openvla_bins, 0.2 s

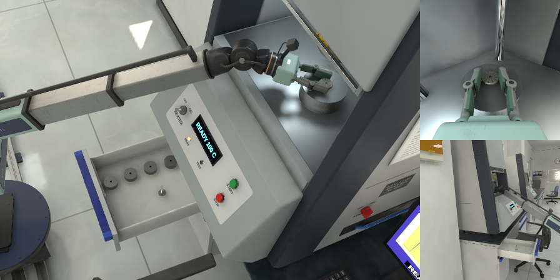R 308 -157 1366, 95 31 -1, -26 78 -57, 36. Base. Camera 1712, 6 -58 -81

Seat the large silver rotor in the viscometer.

128 128 128 128 128 128 159 128 128 128
